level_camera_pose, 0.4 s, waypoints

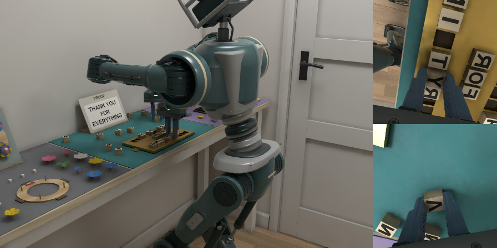R -130 585 1883, 1 100 0, -100 1 7, 23. L -56 575 1627, 0 100 0, -82 0 57, 23. Base. Camera 609, 0 31 95, 100 0 0
R467646721501600500400501507023 L486644657500600500418500557023 B500500500

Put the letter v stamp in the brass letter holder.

R467646721501600500400501508017 L486645657500600500418500557036
